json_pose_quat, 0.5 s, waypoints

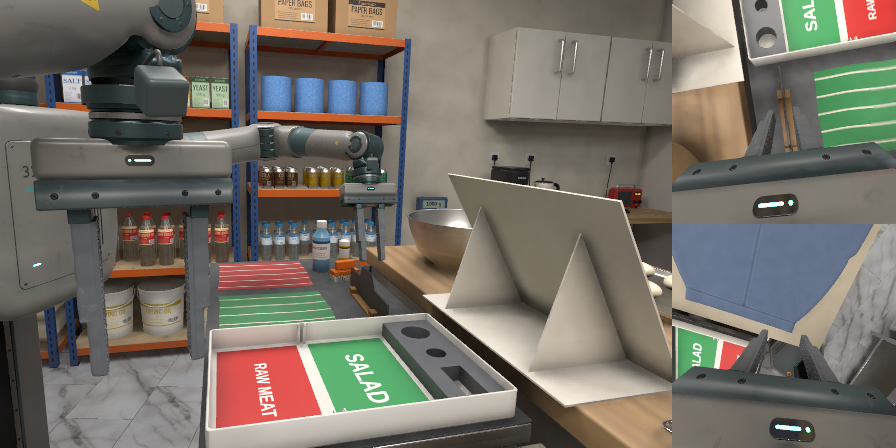R 449 -287 218, 0 0 -100, -82 -57 0, 60. L 562 403 129, 14 -31 -94, -91 -40 0, 33. Base. Camera 654 -593 387, -17 97 -18, 98 18 3
{"right": {"position": [0.449, -0.287, 0.218], "rotation": [0.001, -0.887, 0.462, 0.000], "gripper": 0.060}, "left": {"position": [0.562, 0.403, 0.129], "rotation": [0.095, 0.825, -0.537, 0.145], "gripper": 0.033}, "base": [0.000, 0.000, 0.000]}

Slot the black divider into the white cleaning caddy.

{"left": {"position": [0.560, 0.403, 0.053]}}
